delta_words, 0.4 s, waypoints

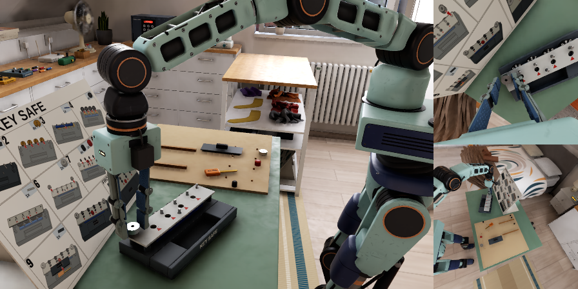R -136 398 549, 0 100 0, 69 0 72, 33. Base. Camera 476, 2 40 92, 100 -5 0

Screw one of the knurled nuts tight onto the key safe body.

R away 1 ccw 52 B500500500
